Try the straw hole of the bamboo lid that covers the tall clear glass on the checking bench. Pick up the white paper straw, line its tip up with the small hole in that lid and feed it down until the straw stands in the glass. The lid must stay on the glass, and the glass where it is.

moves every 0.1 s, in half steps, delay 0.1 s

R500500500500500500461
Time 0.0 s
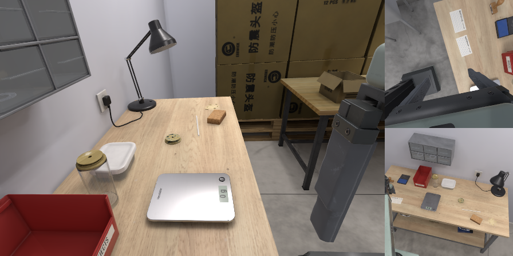C528 R538545276494600495401494512110e565478290

R488500513501500501500
R469500534503500506500
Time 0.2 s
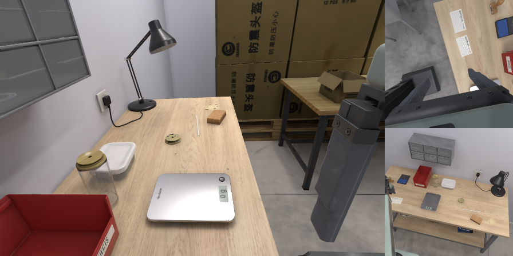C528 R538545277493600496401494512110e565478291

R446498562503498511500
R425494586505498521500
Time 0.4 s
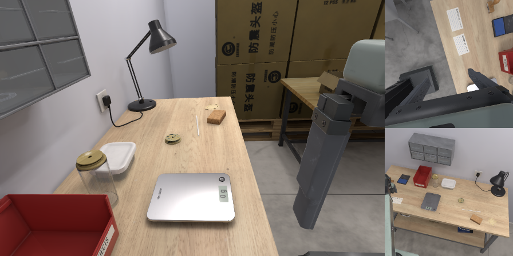C528 R532544283490599497401491511096e562478295

R415490604507498528500
R414486611510496531500
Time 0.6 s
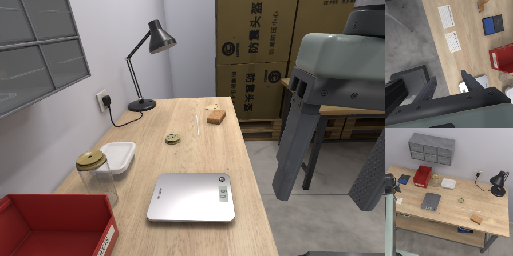C528 R523544293481598499402481510071e560478302

R418482615511496529500
R424480618512496528500
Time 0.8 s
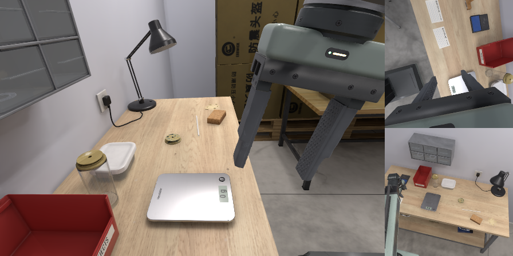C528 R515542305471596501405471508071e558478310

R433482623515498522500
R438484626519498515461
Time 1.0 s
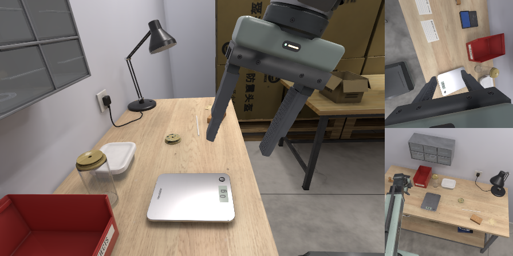C528 R508540318464593505407464505071e556478319

R444488628520498508500
R451490632521500503500
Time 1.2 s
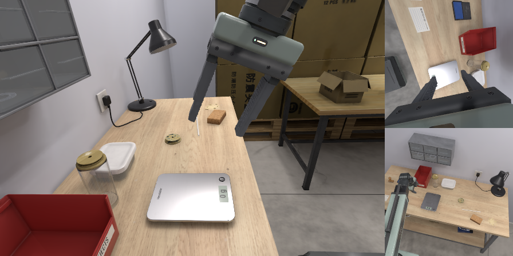C528 R502539331461591511408461502071e553478326

R457492635521500501500
R463492634521500498500
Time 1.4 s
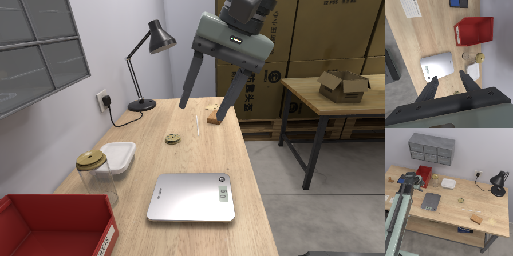C528 R497538344461590517408460499033e548478334

R470494636520502494500
R476496638519502491500
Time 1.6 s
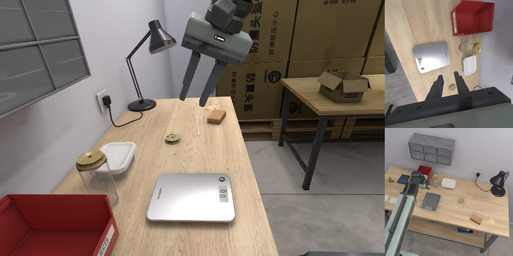C528 R493538358463590524407462497032e543478342

R483498639518502487500
R488498639518504484500
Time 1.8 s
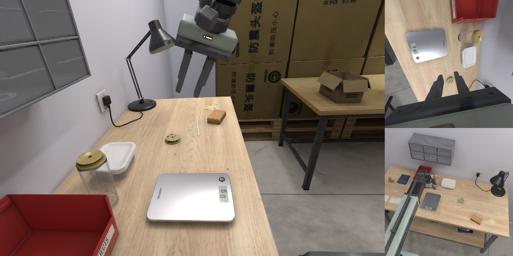C528 R491538373467590529406467495032e539478351

R495500637518504481500
R501498637516504480500
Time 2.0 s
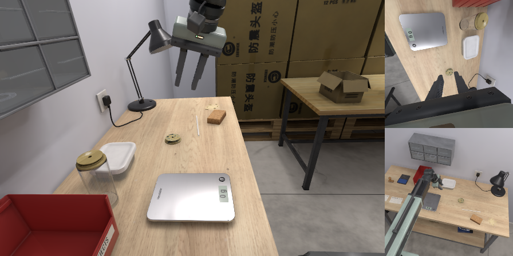C528 R490538387473590535404473494032e533478360

R507498637513506480500
R511498638512506478500
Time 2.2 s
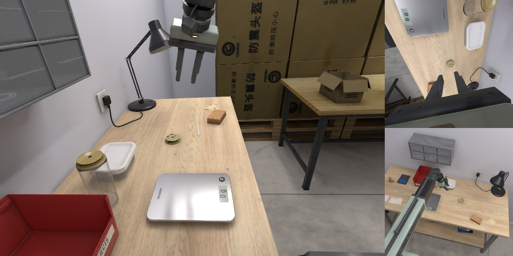C528 R491538402480590539402481495032e529478370

R515496637512504478500
R518492637512504481500
